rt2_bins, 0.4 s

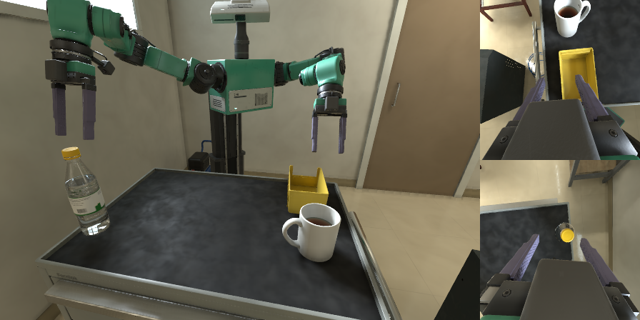R 339 -623 254, 16 -23 -96, -83 -56 -1, 80. L 563 -60 162, 36 -35 -86, -71 -70 -1, 58. Camera 911 -578 383, -77 50 -40, 55 83 -1

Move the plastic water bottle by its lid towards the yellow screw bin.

0 122 121 128 131 130 119 0 128 128 128 128 128 128 69
